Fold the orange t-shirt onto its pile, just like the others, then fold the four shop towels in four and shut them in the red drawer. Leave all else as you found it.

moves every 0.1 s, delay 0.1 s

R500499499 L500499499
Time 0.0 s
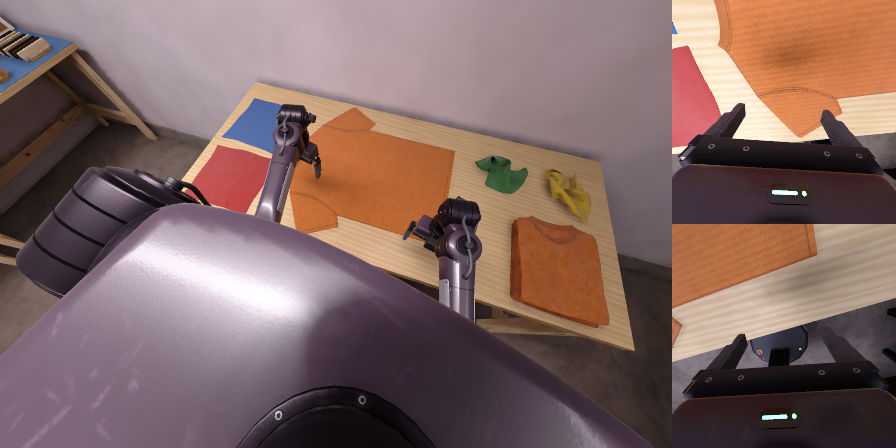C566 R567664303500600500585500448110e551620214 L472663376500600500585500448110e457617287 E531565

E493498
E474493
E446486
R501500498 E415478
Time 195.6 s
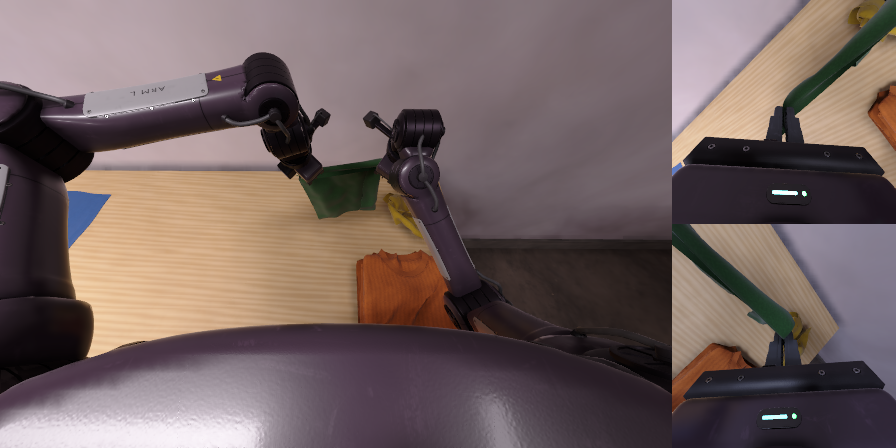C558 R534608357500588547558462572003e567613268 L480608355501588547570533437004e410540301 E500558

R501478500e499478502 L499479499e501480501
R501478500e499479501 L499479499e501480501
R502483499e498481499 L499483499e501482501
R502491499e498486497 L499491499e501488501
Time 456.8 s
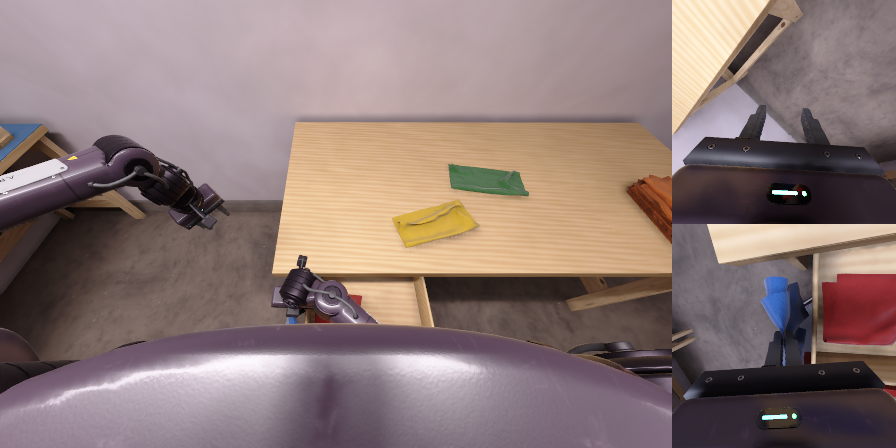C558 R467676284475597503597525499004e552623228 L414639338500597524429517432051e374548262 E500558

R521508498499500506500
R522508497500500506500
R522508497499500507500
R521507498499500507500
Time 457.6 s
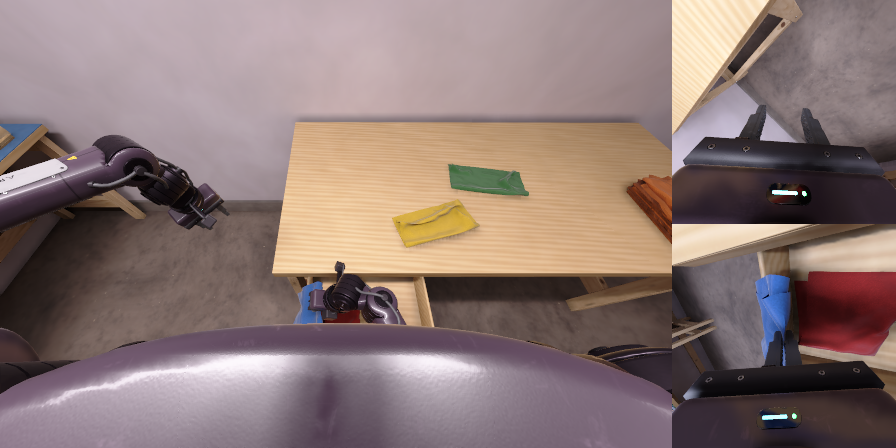C558 R486683283456590500590544499004e553619209 L414639338501597524429518432051e374548262 E500558

R521511499500500506500e500499499
R520511499500500506500
R519512499500500506500
R518514499500500506500
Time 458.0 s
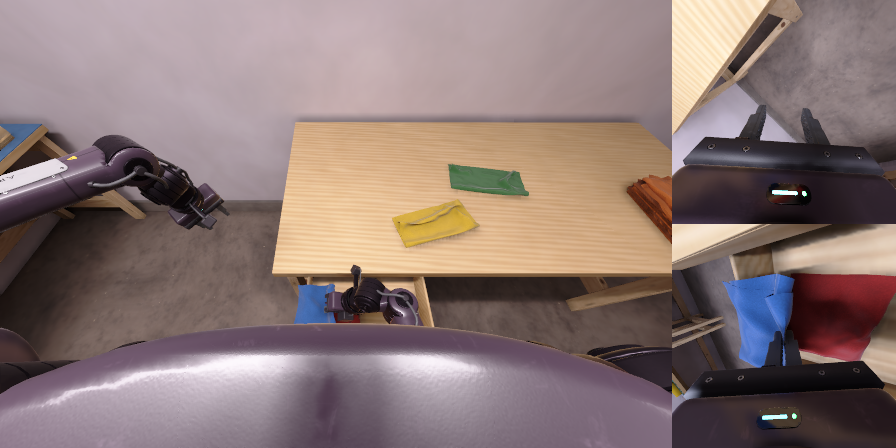C558 R493687283449586500586551499004e553618208 L414639338501597524429518432051e374548262 E500558

R518514500500500505500
R519514499500500505500
R519514499500500504500
R519514499500500503500
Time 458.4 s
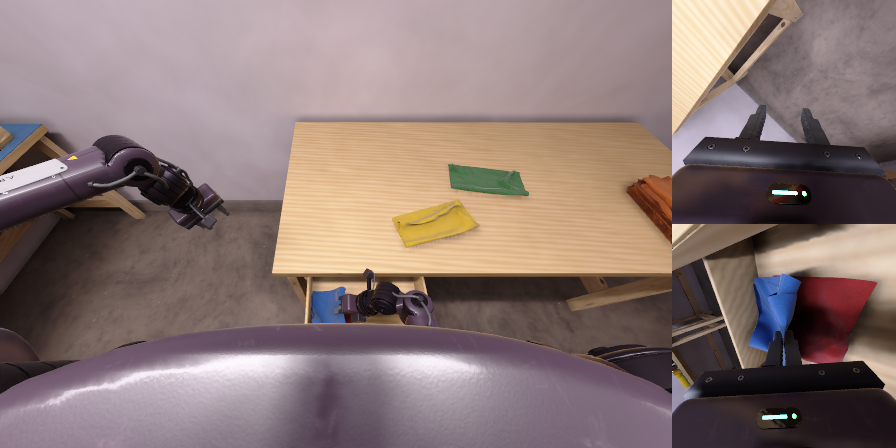C558 R502694283441581500581559499004e556619209 L413639338501597524429517432051e374548262 E500558

R520513499500500503500
R518512499500500503500
R511507499
hold
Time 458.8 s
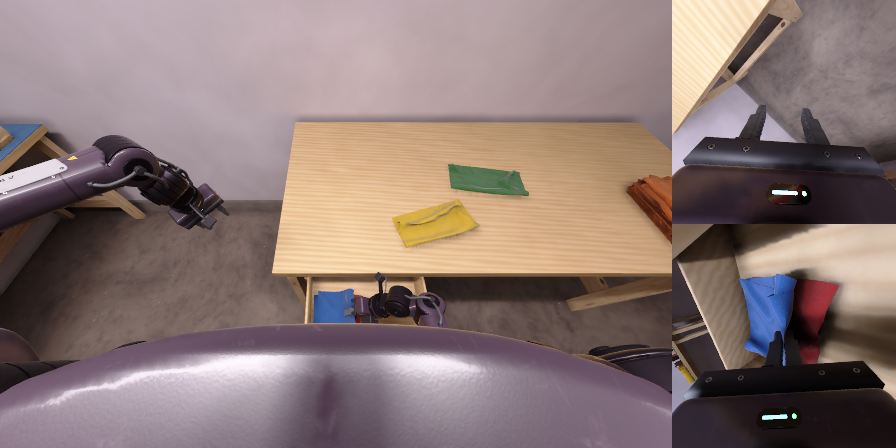C558 R510700283437578500578563499004e560620212 L413639338500597524429517432051e374548262 E500558

hold
hold
hold
hold
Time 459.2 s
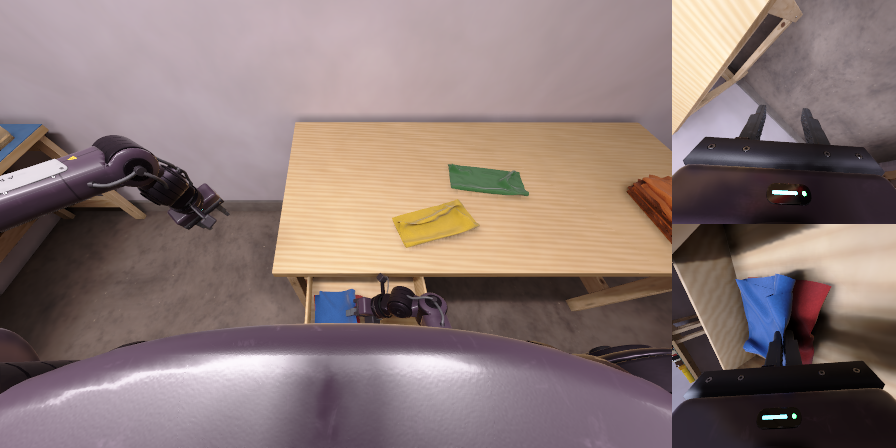C558 R510701283437578500578563499004e560620212 L413639338500597524429517432051e374548262 E500558

R500500500
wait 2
R501500499
R504503499
R507505499
R506503500
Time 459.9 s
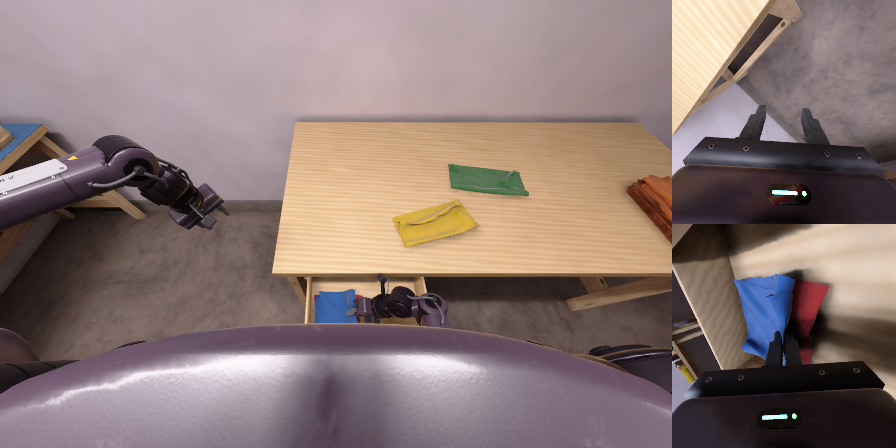C558 R511702283437578500578563499004e560620212 L413639338501597524429518432051e374548262 E500558

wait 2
R500500499
R500500499500500500516
R501499499
hold
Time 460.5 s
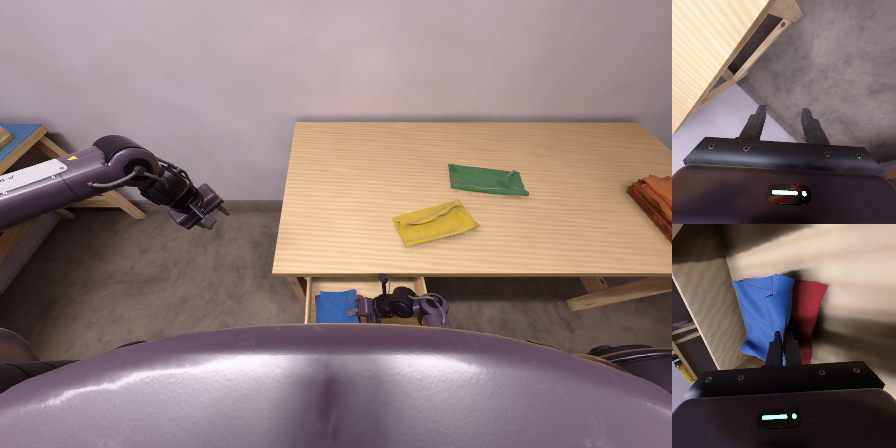C558 R512703283437578500578563499004e561620213 L413639338501597524429518432051e374548262 E500558

R502498499
R503496499
R508491499
R513485499
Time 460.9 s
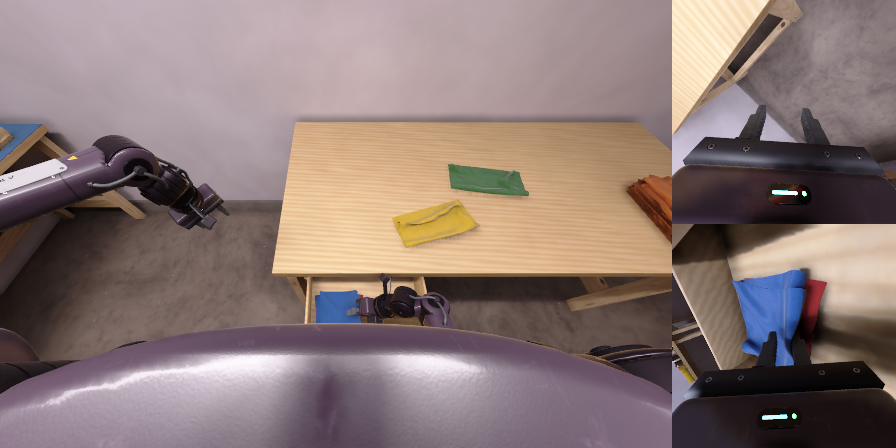C558 R513701283437578500578563499020e561620213 L413639338501597524429517432051e374548262 E500558

R518479500
R520475500501500500500e522497498
R519468499502501496500e535492494
R517462499502502492500e542488493
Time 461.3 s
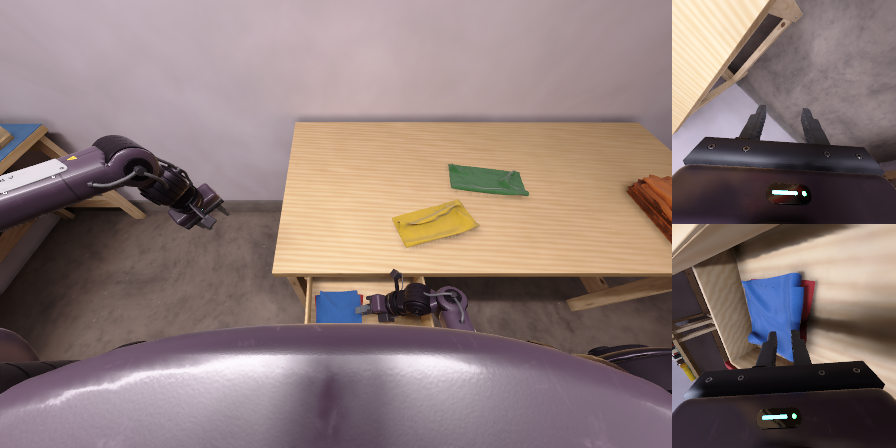C558 R521691283439579501579561499020e567619211 L413639338501597524429517432051e374548262 E500558

R518459501504503490500e546484495
R521460503506503489500e546481496
R523461504508503489500e535481494
R525462505509504490500e524483492
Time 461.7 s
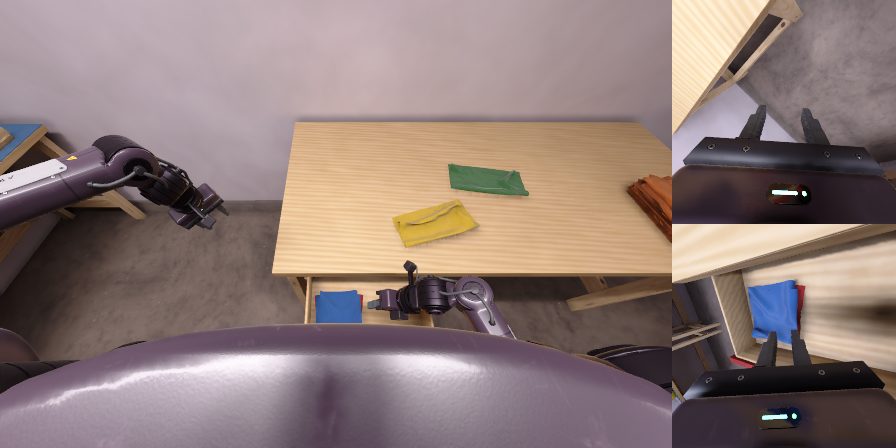C558 R529674284452587510588548499020e586612207 L413639338501597524429518432051e374548262 E500558

R529465508509504490500e529481497
R531468511508504490500e530482503
R534471514508503491500e531480509
R537474516507502491500e532478512
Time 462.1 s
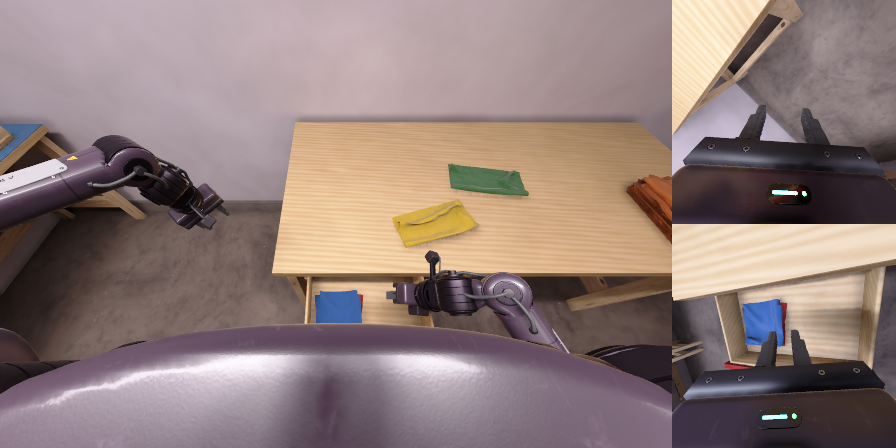C558 R541659288467592523594534499020e598603206 L413639338501597524429518432051e374548263 E500558

R538476517507502492500e528478511
R538476517507502492500e529473510
R538477517507502492500e523474509
R538479518506501492500
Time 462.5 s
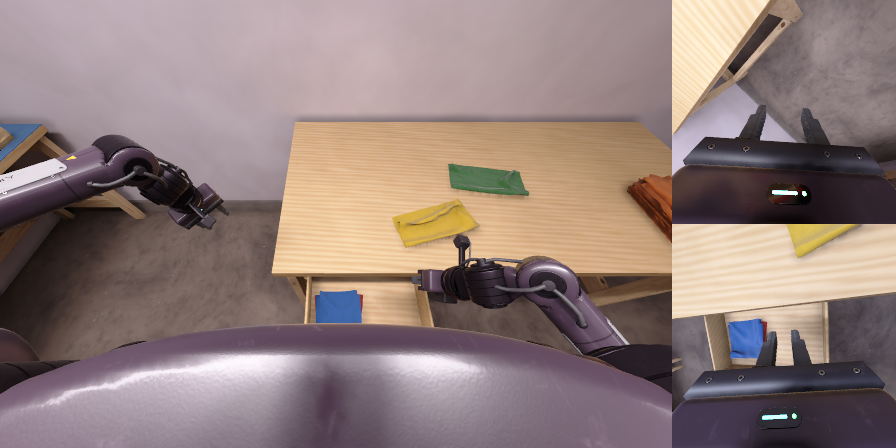C558 R558647296480592534598522499020e611592209 L413638338500597524429517432051e373548262 E500558

R540484518505501492500
R541488519505501492500
R542489520504501493500
R542489520504500493500
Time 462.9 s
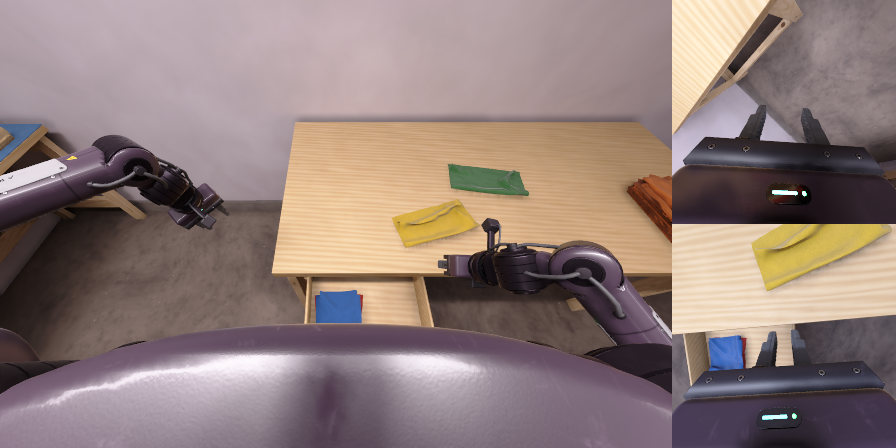C558 R576641304491591541599510499020e616587210 L413638338500597524429517432051e373548262 E500558

R543489520505500493500
R539490518504501493500
R523494510
R508498503501500498500
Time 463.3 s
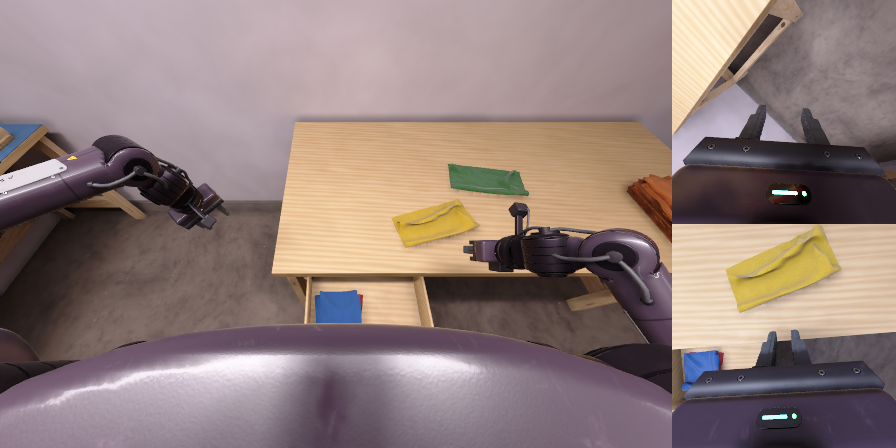C558 R592637313500589546600501499020e617585211 L413638338500597524429517432051e373548262 E500558

hold
hold
hold
hold
hold
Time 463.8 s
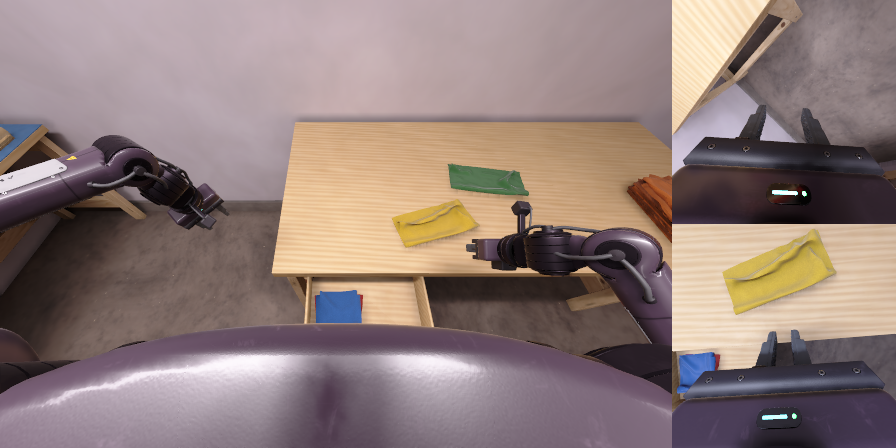C558 R593637313501589546600500499020e617585211 L413638338500597524429517432051e373548262 E500558

R499499498
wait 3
L501499500
L504499504502500500500
L510499511504500500500
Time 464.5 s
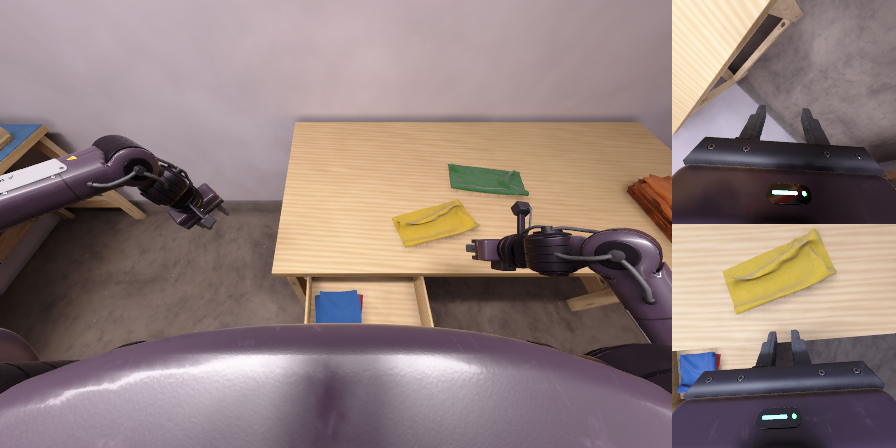C558 R593637313501589546600500499020e617585211 L413638338500597524429517432051e373548262 E500558

L519498520507500500500
L528497528509500499500e509508519
L539496534512500498500e511514522
L550494537514500496500e514515525
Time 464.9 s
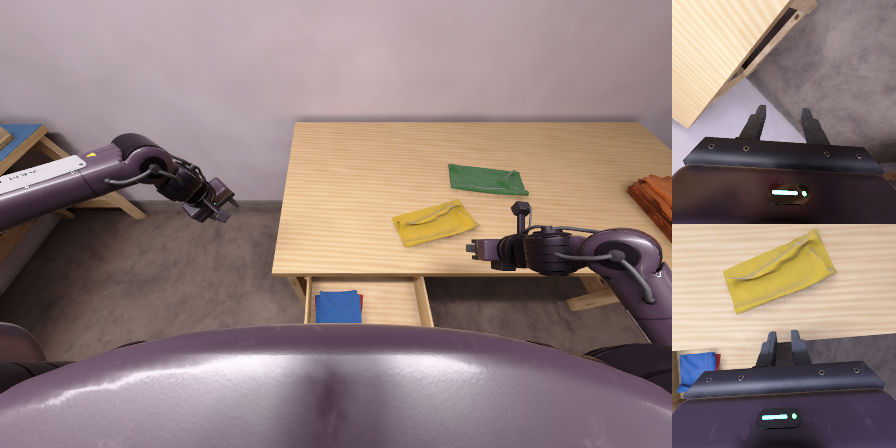C558 R593637313501589546600500499020e617585211 L421638347501594534429524434051e376550268 E500558

L560491538516498493500e518521526
L571489537517496490500e521526527
L579486534517493486500e526531527
L582482529516489482500e530537524
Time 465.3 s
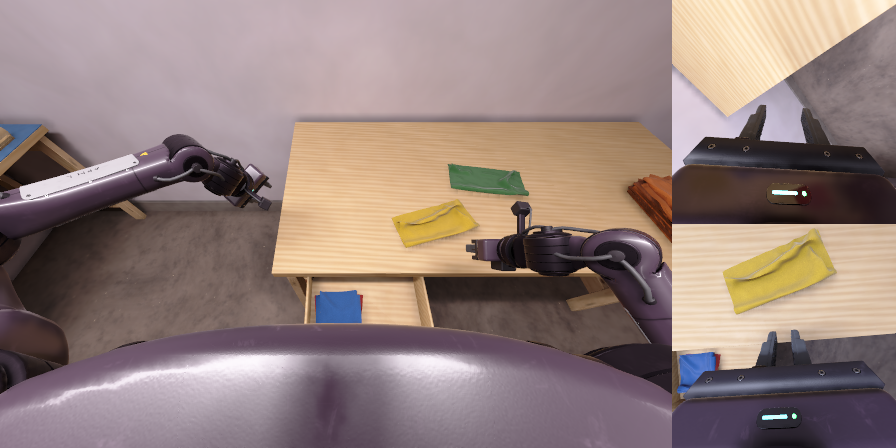C558 R593637313501589546600500499020e617585211 L447635363509584554435545440051e384559279 E500558

L581480522514486478500e534542519
R500499499 L576478515511482474500e537546513
L566478510507477471500e540549506
L553481504503473470500e543550499
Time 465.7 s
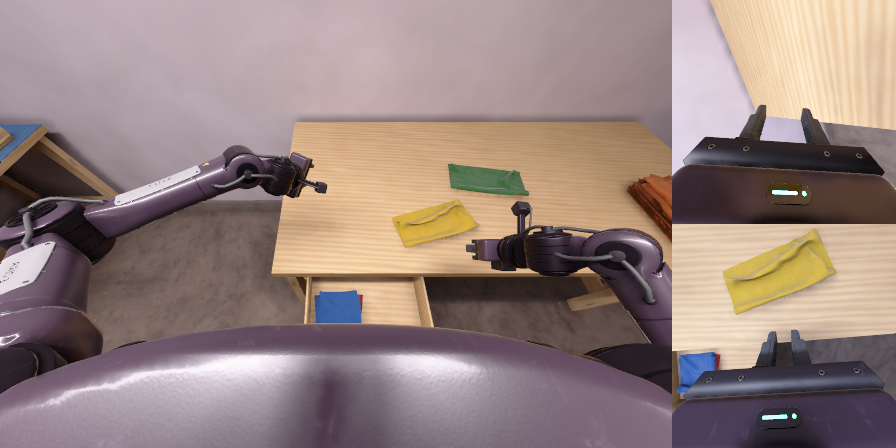C558 R593637313501589546600500499020e616585211 L482627373519567572467573441051e398576288 E500558

L538487499498470470500e544548492
L523496494492467471500e544545486
L511506489488466472500e544541481
L503516484484466475500e542536477
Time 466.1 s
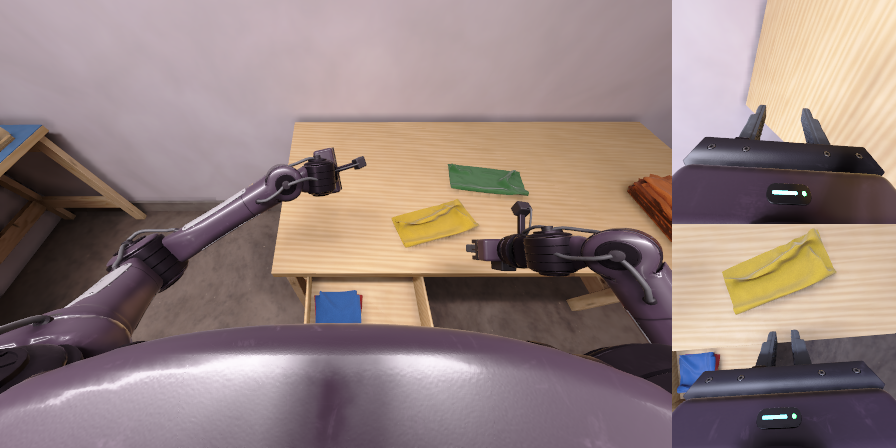C558 R593637313501589546600500499020e616585211 L500622374513563577529572437051e417598284 E500558

L497524478481467478500e540530475
L494529473479469481500e537524474
L494531470479472483500e533519475
L495530469480475486500e529515477
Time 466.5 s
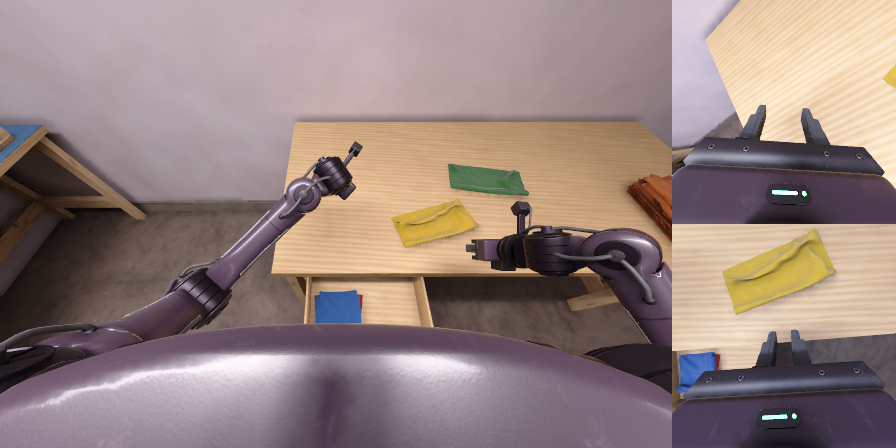C558 R593637313501589546600500499020e616585211 L500632365502580560578536449051e435612273 E500558

L496527470482479490500
L497522473484484492500
L498515479488488494500
L499509486493493497500
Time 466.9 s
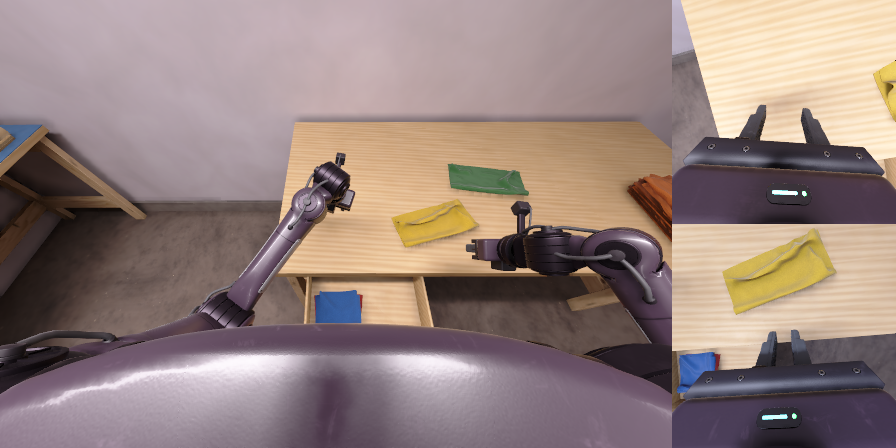C558 R593637313501589546600500499020e616585211 L498644353502593536595509472051e445618263 E500558

L499504494497497499500
L499500498
hold
hold
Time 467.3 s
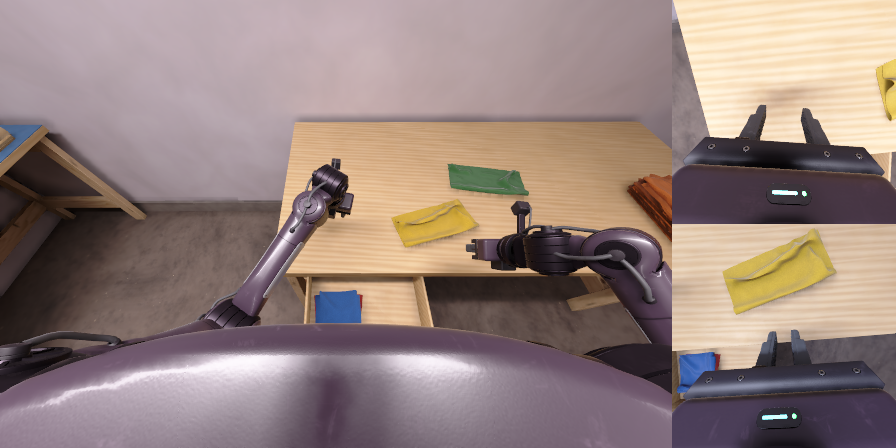C558 R593637313501589546600500499020e616585211 L498646349503596529597504478051e448618261 E500558

hold
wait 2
L497499499
hold
hold
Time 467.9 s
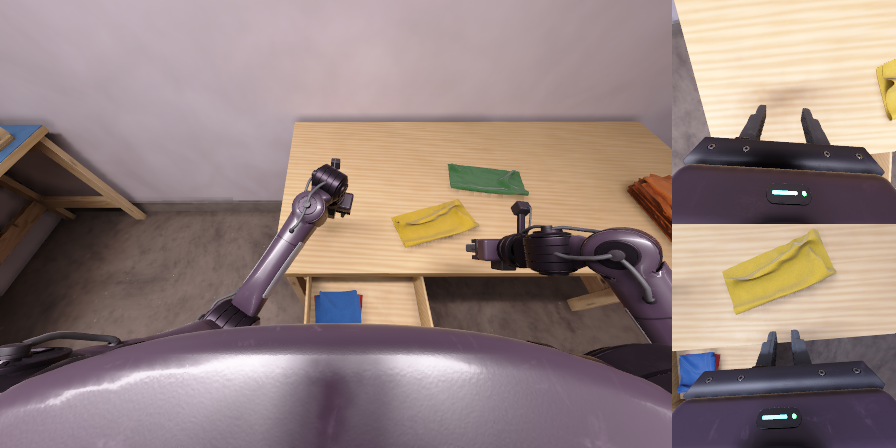C558 R593637313501589546600500499020e616585211 L498646349502596529597504478051e447618261 E500558

hold
B500499500
B500495500
B500489500
B500481500
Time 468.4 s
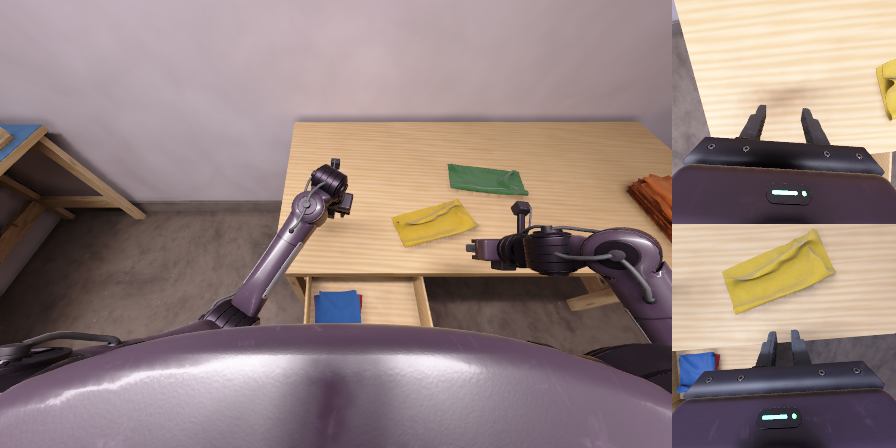C558 R593636313501589546600500499020e617585211 L498646349503596529597504478051e448618261 E500558

B500474500
B500468500
B500462500
B500457500
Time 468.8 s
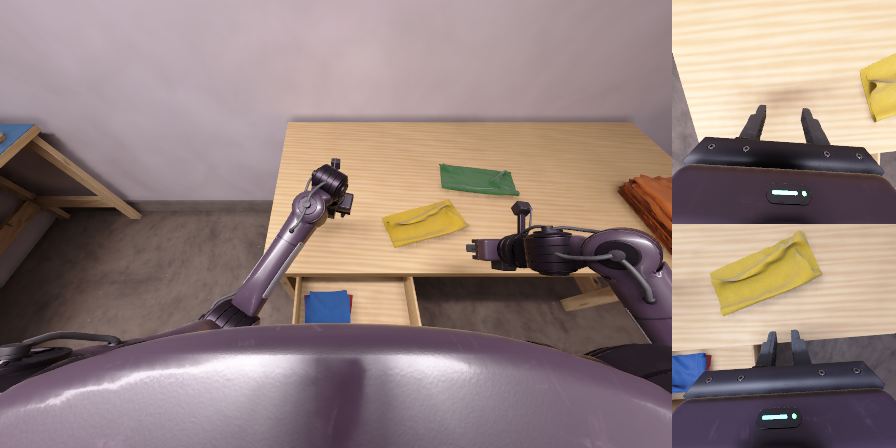C558 R593637313501589546600500499020e617585211 L498646349503596529597504478051e448618261 E500558

B500452500
B500449500
B500445500
B500443500
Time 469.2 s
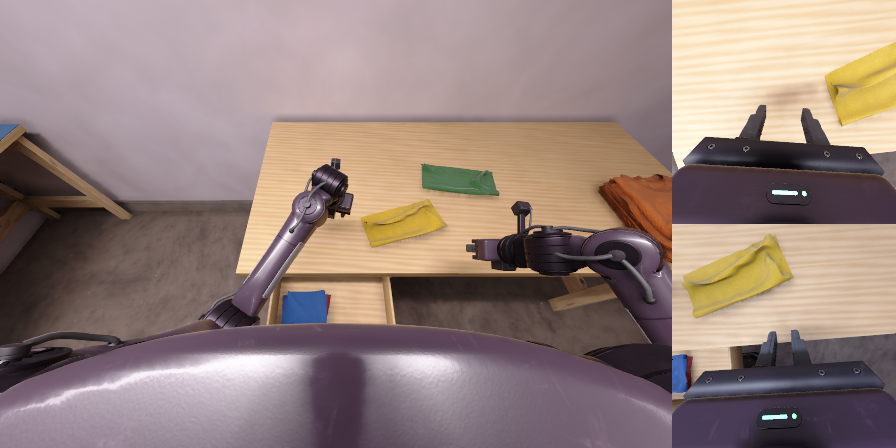C558 R593637313501589546600500499020e617585211 L498646349503596529597504478051e448618261 E500558

B500442500
B500442500
R498499499 B500441500
B500442500
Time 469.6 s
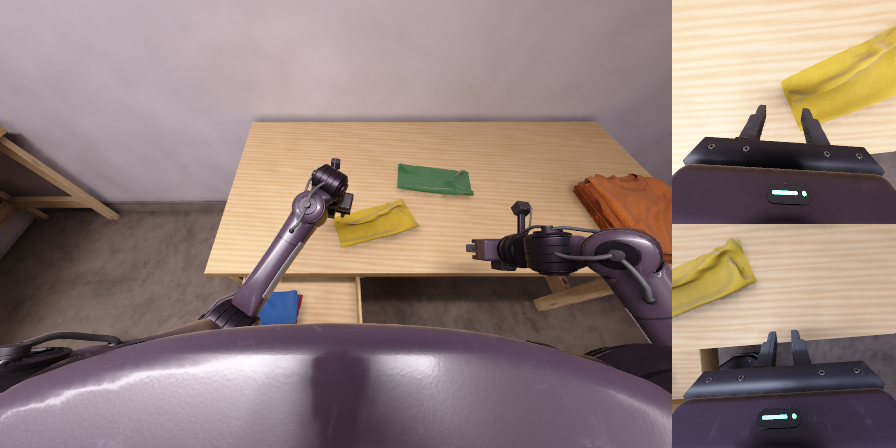C558 R593637313500589546600500499020e616585211 L498646349502596529597504478051e447618261 E500558

B500445500
B501448500
B501452500
B500456500
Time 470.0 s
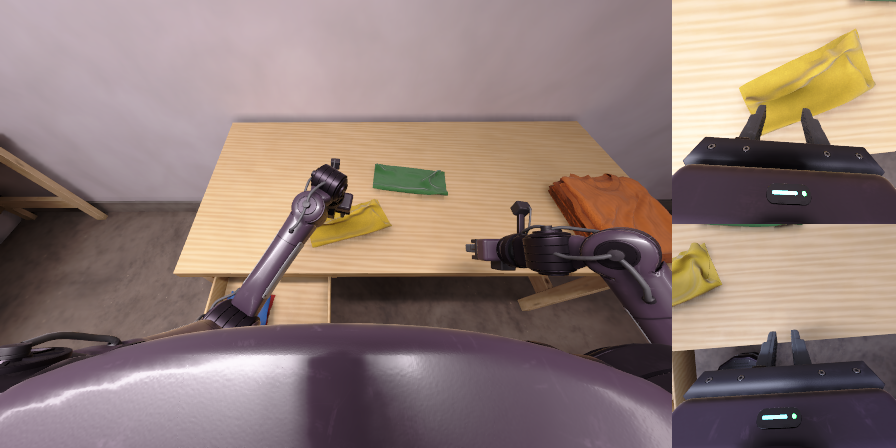C558 R592637313500589546600500499020e619585211 L497646349502596529597504478051e450618261 E500558

B500462500
B500467500
B500473500
B500480500
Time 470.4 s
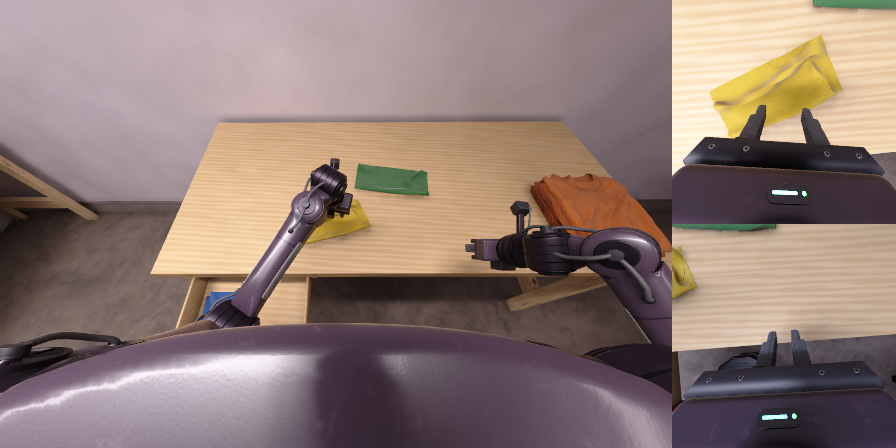C558 R592637313500589546600500499020e616585211 L497646349502596529597504478051e446618260 E500558

B500488500
B500494500
B503495501
B509490502
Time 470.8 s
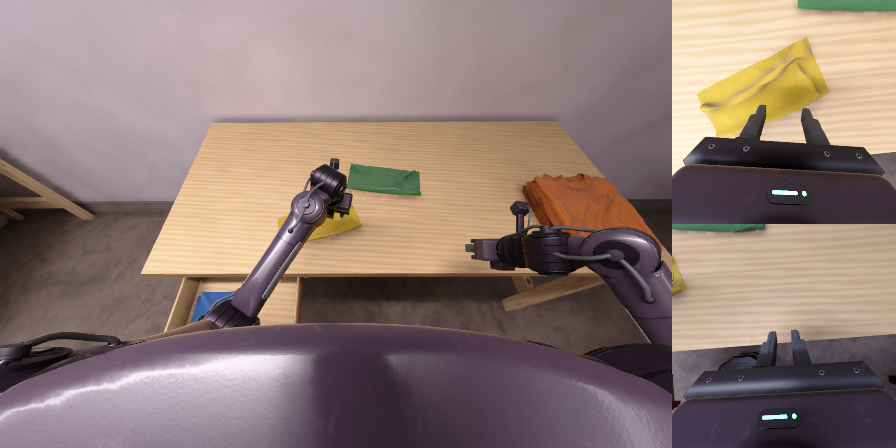C558 R592637313500589546600500499020e616585211 L497646349502596529597504478051e446618260 E500558

B516481504
B523472505
B529464507
B534458508
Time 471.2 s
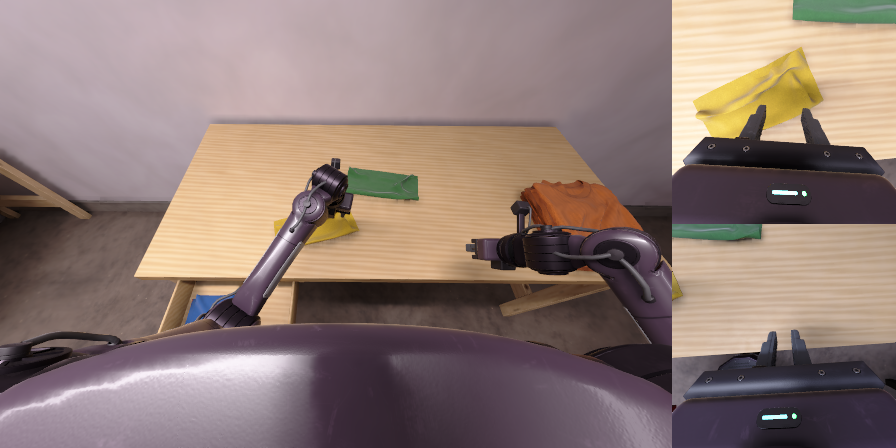C558 R594636314501589546600499499020e618585213 L499646350503596529597504478051e449618262 E500558

B538454509
L499499499 B540452510
B541451511
B541451510
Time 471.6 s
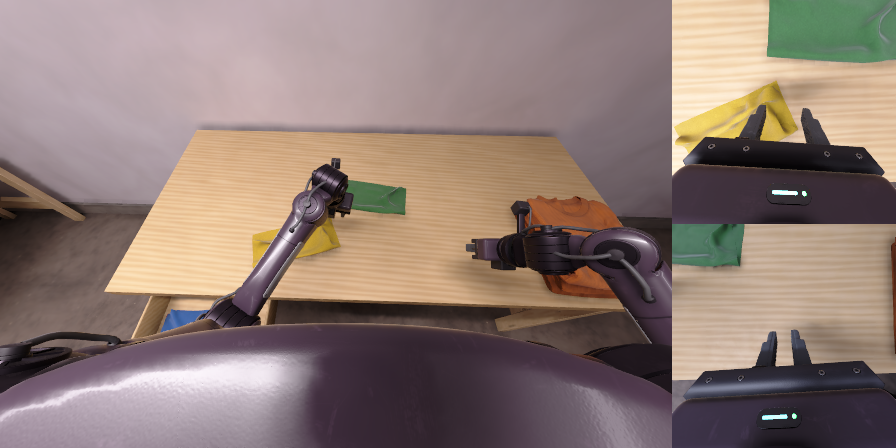C558 R593637313501589546600500499020e616585212 L498646349502596529597504478051e447618261 E500558

B540452510
B538455509
B534459508
B528465507
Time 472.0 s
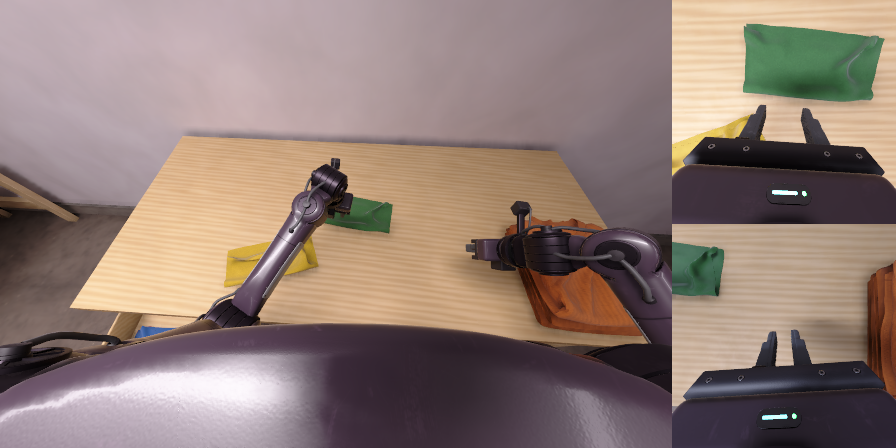C558 R592637313500589546600500499020e616585211 L497646349502596529597504478051e447618260 E500558

B522473506
B516481504
B509489502
hold
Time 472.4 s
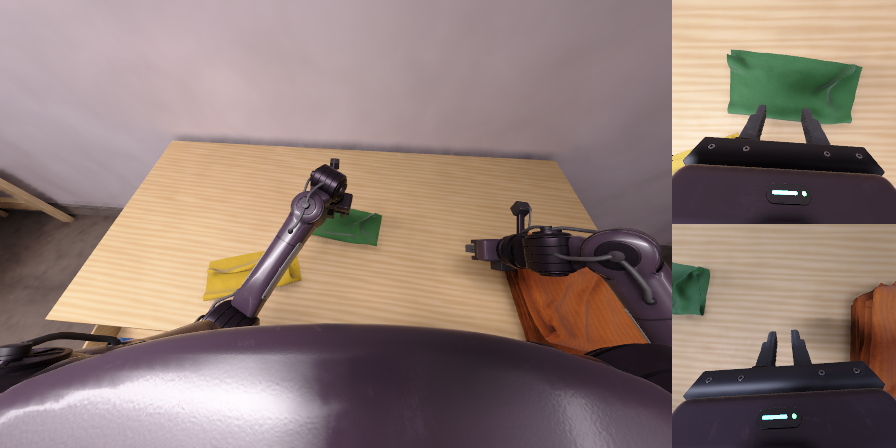C559 R592637312500589546600500499020e615585210 L497646349502596529597504478051e446618259 E500558

hold
hold
hold
hold
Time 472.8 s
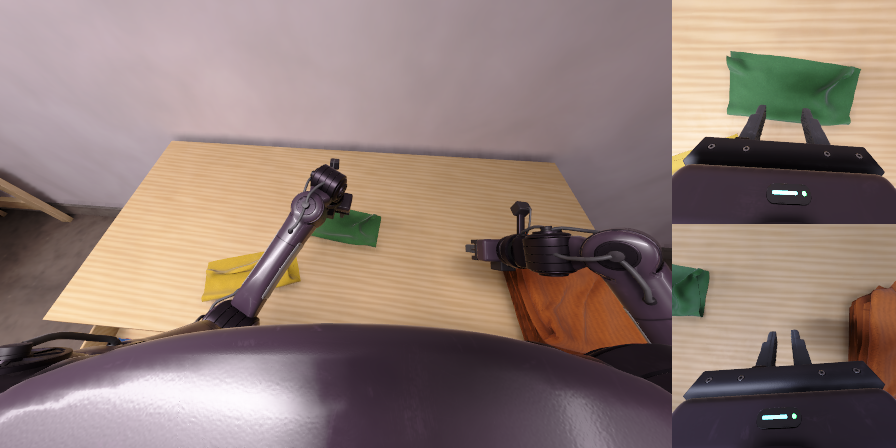C558 R592636313501589546600500499020e617585211 L498646349503596529597504478051e448618261 E500558

hold
hold
hold
hold
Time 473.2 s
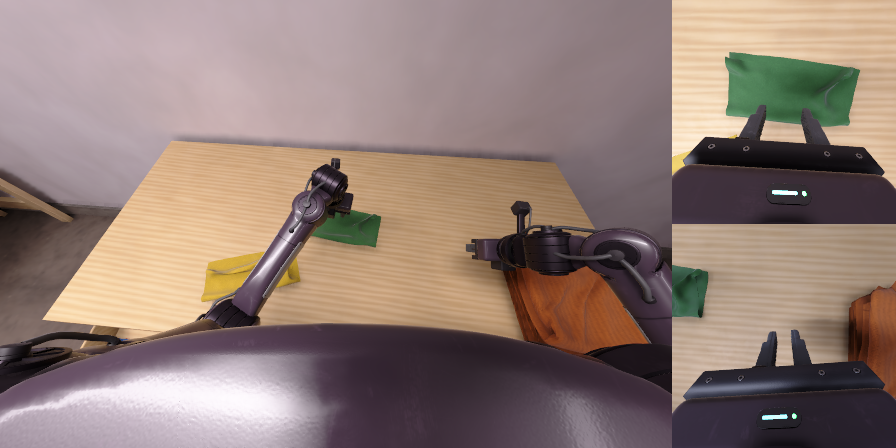C558 R593637313500589546600500499020e616585211 L498646349502596529597504478051e447618260 E500558

hold
hold
hold
hold
Le505499501
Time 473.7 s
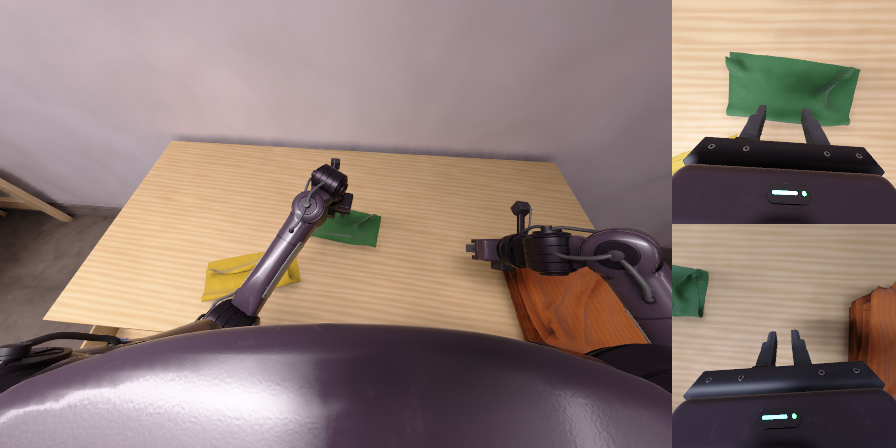C558 R593637313501589546600500499020e616585211 L498646349502596529597504478051e447618261 E500558

hold
L499500499500500500540
L500506501497500500540e508497506
L501516504494501500540e514494511
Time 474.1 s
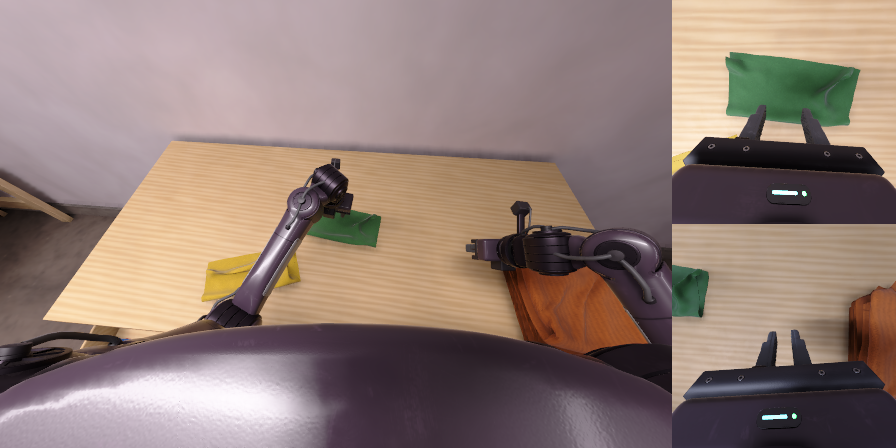C558 R593637313501589546600500499020e616585211 L498647349502596529597504478051e448618261 E500558

L502523507492501500540e514493514
L503525507491501501540
L502524506491501501500
L501523504491501501500
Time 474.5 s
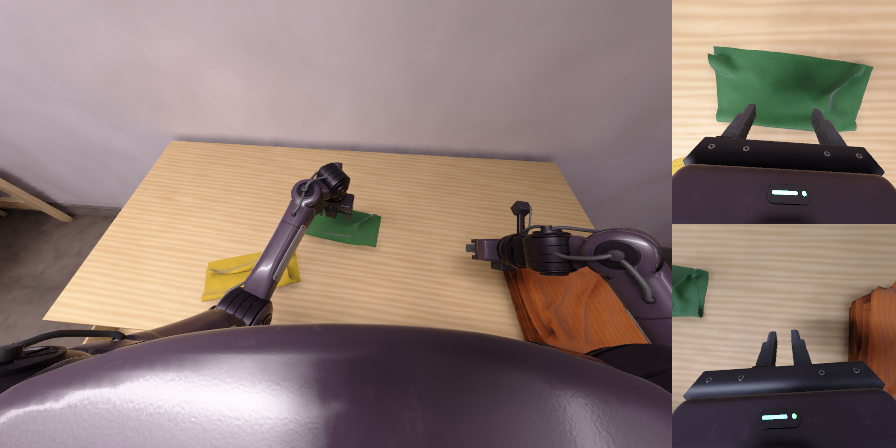C558 R593637313501589546600500499020e616585211 L499657352501599516597503476088e454615266 E500558

L501524503491500501500
L501524503491500500500
L500522502493500500500
L499518500496500500500
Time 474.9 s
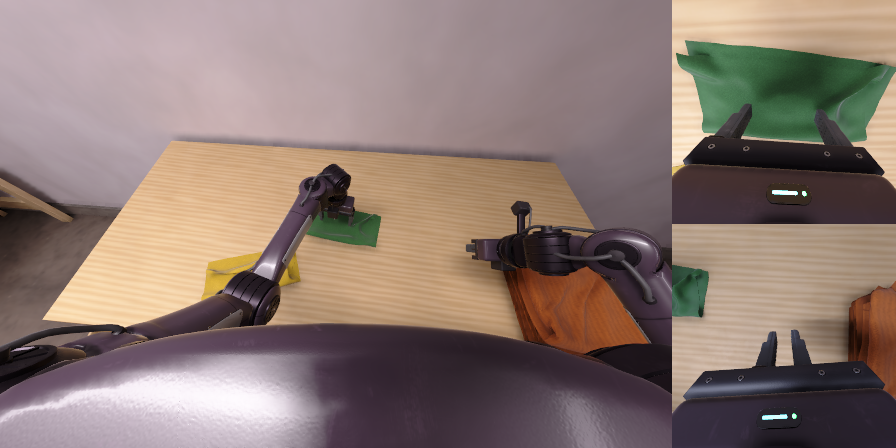C558 R593637313501589546600500499020e616585211 L500668354500600502597500475091e458611273 E500558

L499513499
L499509498
L499504499
hold
